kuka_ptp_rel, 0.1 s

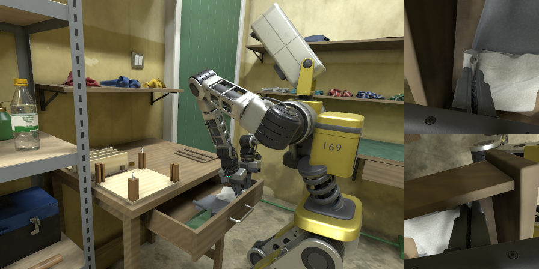R joints 63 49 -96 128 -110 75 169, 257 -130 730, -16 13 -98, -99 -2 16, 2. L joints 112 -10 -146 114 -61 6 173, 257 -42 731, -18 -34 -92, 98 -6 -18, 4. Torso joints 332. Base. Camera -130 791 1182, 57 -79 -22, -80 -59 6

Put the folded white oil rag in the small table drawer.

R: PTP_REL {A1 -0.26, A2 0.09, A3 -0.21, A4 -0.12, A5 -0.18, A6 -0.10, A7 -0.34}
R: GRIP(4.8)
L: PTP_REL {A1 -0.02, A2 -0.03, A3 -0.05, A4 0.01, A5 -0.01, A6 -0.07, A7 0.00}
L: GRIP(0.0)
